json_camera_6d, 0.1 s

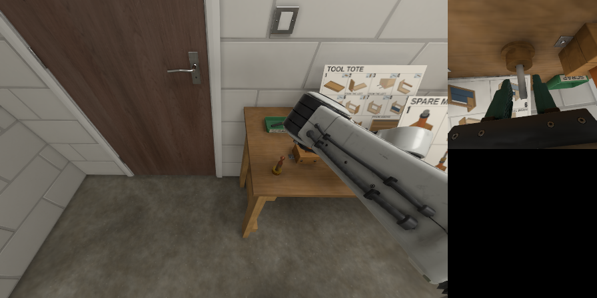R 462 -29 664, -20 -4 98, -96 22 -18, 35. Base. Head -25 50. Camera 555, 0 -64 -77
{"arm": {"position": [0.462, -0.029, 0.664], "rotation": [0.208, 0.974, 0.086, -0.958, 0.221, -0.184], "gripper": 0.035}, "base": [0.000, 0.000, 0.000], "head": [-0.429, 0.874]}

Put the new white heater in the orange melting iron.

{"arm": {"position": [0.461, -0.029, 0.664], "rotation": [0.208, 0.974, 0.087, -0.958, 0.221, -0.183], "gripper": 0.000}, "base": [0.000, 0.000, 0.000], "head": [-0.431, 0.874]}
